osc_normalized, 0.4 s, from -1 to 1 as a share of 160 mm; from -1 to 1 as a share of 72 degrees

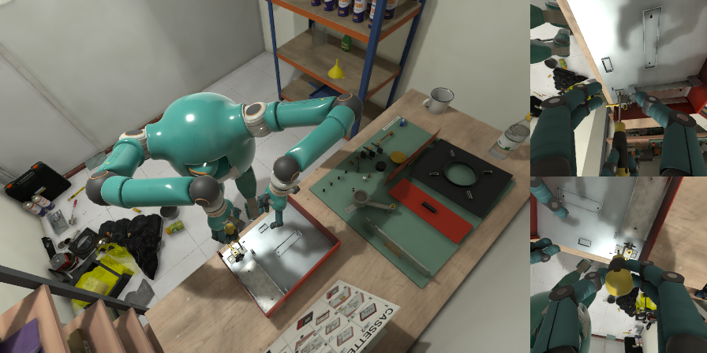R 471 75 197, 5 3 -100, 77 -63 2, 22, tips 0 -21 145, 12 17 145, -12 19 146. L 428 192 143, 11 -35 -93, 96 27 1, 46, tips 0 32 145, 12 -31 147, -12 -31 146. Base. Camera 820 223 972, -56 -1 -83, 17 98 -13

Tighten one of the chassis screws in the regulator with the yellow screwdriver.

[0.009, -0.006, -0.002, 0.001, -0.008, -0.698, 0.87, 0.000, 0.000, 0.000, 0.000, 0.000, 0.000, 0.000, 0.000, 0.000, 0.000, 0.000, 0.000, 0.000, 0.000, 0.000, 0.28, 0.000, 0.000, 0.000, 0.000, 0.000, 0.000, 0.000, 0.000, 0.000, 0.000, 0.000, 0.000]
